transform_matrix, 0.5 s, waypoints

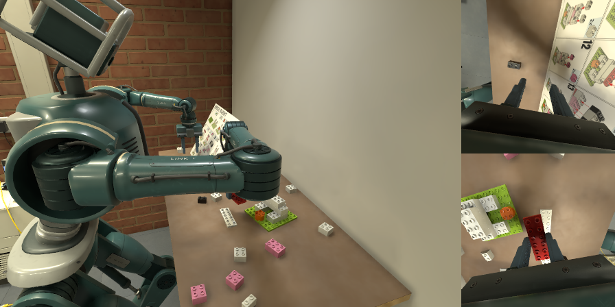R 412 -6 855, -1 0 -100, -97 -23 0, 31. L 336 402 856, -1 0 -100, 100 -5 -1, 48. Base. Camera 191 -659 1287, 28 88 -39, 95 -30 0
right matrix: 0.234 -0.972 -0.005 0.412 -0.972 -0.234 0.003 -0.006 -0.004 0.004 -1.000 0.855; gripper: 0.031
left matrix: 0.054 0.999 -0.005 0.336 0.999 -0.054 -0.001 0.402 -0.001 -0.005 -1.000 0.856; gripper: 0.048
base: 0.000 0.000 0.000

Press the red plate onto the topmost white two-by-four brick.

right matrix: 0.205 -0.979 -0.002 0.524 -0.979 -0.205 -0.004 -0.034 0.004 0.003 -1.000 0.869; gripper: 0.020
base: -0.001 0.000 0.000
